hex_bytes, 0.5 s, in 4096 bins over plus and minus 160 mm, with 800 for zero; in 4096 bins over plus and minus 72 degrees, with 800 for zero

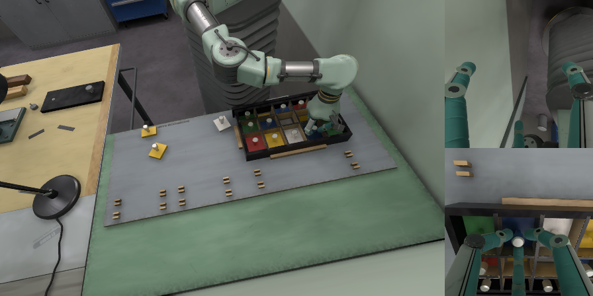R 256 616 436, 0 100 -1, -95 0 32, 23, tips 0 -20 146, 17 9 147, -17 9 146. L 258 326 872, 23 92 33, -69 39 -61, 142, tips 0 82 147, 71 -41 147, -71 -41 147. Base. Camera 679, -9 85 52, 99 11 0

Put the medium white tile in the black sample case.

8349FC66F7FC7FF8B0C9B8007D980082E8237FF7E98138008047F9804800800800000800800800800800800800800800800800800
